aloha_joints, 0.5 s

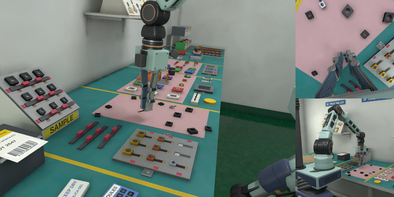R joints -28 41 -32 100 29 46 105, 539 41 55, 1 0 -100, -84 54 -1, 13. Torso joints 307. Base. Camera 330 708 330, 28 -90 -34, -94 -32 8
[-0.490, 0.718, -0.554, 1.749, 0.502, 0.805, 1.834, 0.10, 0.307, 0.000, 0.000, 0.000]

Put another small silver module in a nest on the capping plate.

[-0.518, 0.563, -0.323, 1.940, 0.284, 0.673, 1.177, 0.06, 0.307, 0.000, 0.000, 0.000]
